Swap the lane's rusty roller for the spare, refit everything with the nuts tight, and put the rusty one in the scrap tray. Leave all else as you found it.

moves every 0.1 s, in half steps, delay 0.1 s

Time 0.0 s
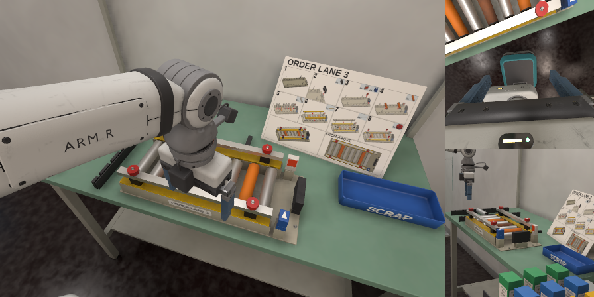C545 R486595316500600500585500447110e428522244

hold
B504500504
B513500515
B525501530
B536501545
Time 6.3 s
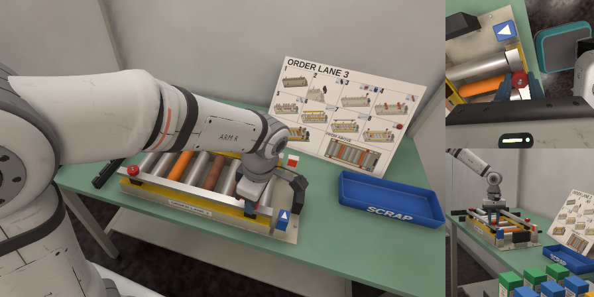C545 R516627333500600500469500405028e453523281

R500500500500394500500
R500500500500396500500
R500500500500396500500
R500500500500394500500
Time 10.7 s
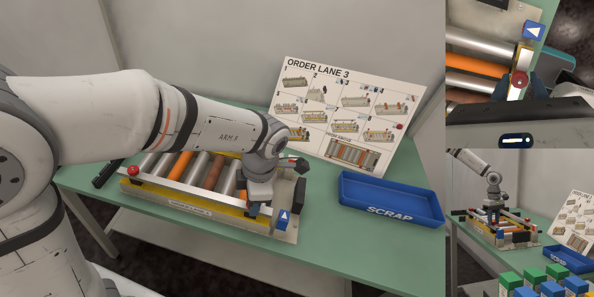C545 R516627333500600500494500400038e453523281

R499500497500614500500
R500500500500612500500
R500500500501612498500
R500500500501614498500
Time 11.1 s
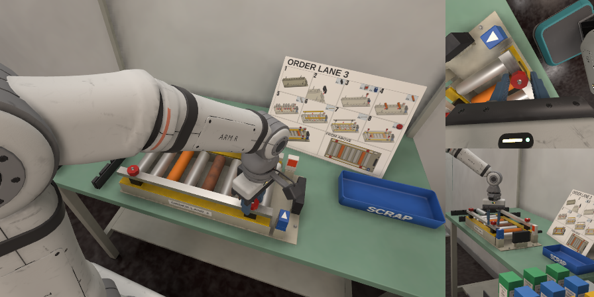C545 R516627333500600500416500445038e453523281

R500498500500614500500
R500498500500608500500
R500500500500576500500
R498500499500538500461
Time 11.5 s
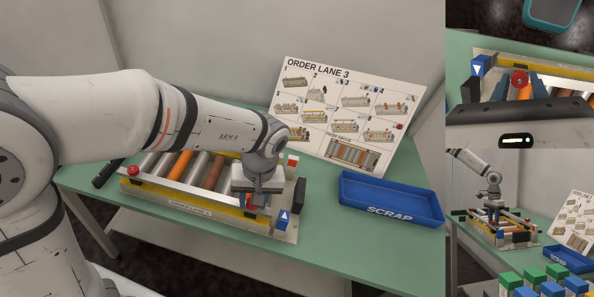C545 R516626333500600500402500521038e453523281

R500500500500514500500
hold
R500500500500502500500
hold
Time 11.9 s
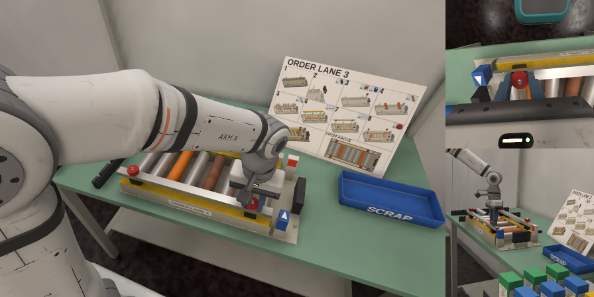C545 R516627333500600500405500531029e453523281

hold
hold
hold
R500500500500452500500
R500500500500406500500
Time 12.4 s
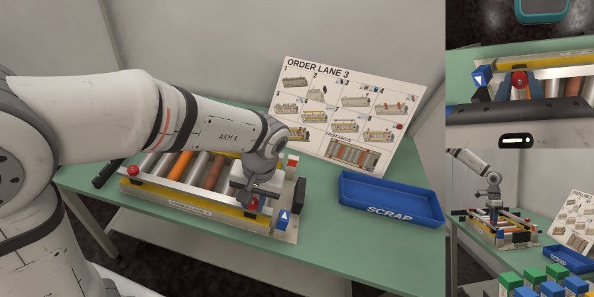C545 R516627333500600500402500520028e453523281

R500500500500388500500
R500500500500388500500
R500500500500386500500
R500500500500386500500
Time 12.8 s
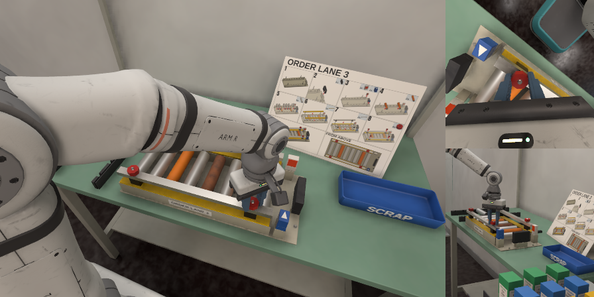C545 R516626333500600500413500450028e453523281

R500500500500386500500
R500500500500386500500
R498500499500386500500
R498500499500386500500
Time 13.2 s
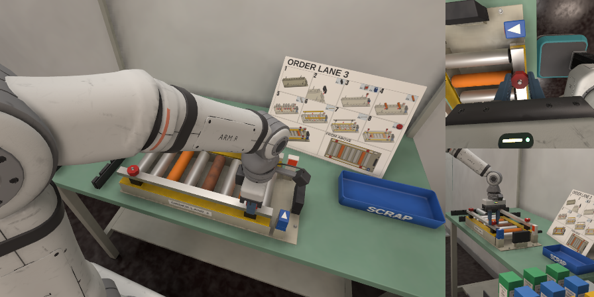C545 R516626333500600500479500402028e453523281

R498500499500386500500
R498500499498386499500
R498500499498386499500
R498500499498386499500
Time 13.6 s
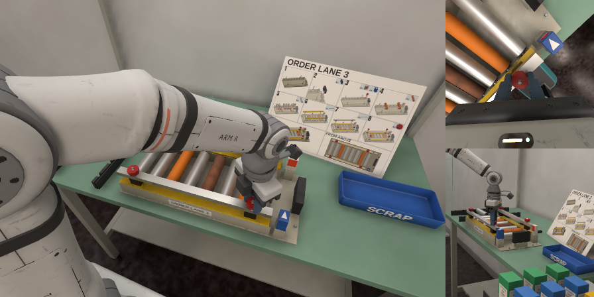C545 R516626333500600501558500419028e453523281

R498500499498386499500
R499500497498386499500
R499500497498386499500
R499500497498386499500
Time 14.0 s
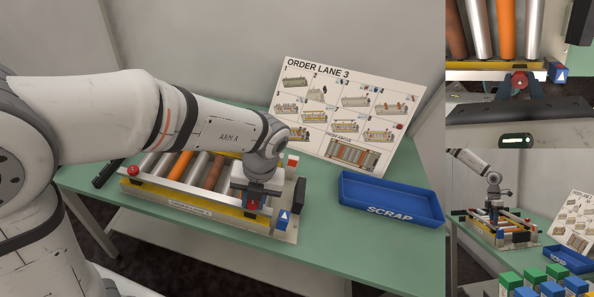C545 R516626333500600501599500489028e453523281

R499500497498386499500
R501500498498386499500
R501500498498386499500
R501500498501386498500
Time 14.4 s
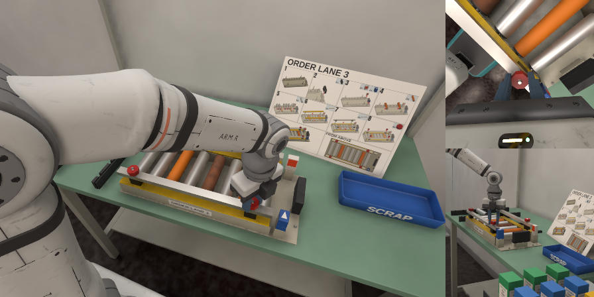C545 R516626333500600500568500574028e453523281

R501500498501386498500
R501500498500386500500
R501500498500386500500
R501500498501392498500
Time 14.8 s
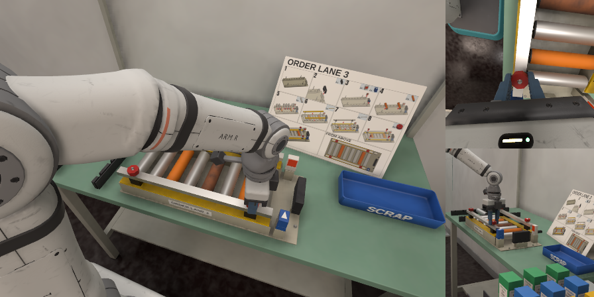C545 R515626333500600500501500600028e453523281

R501500498501424498500
R501500498500460500510
hold
hold
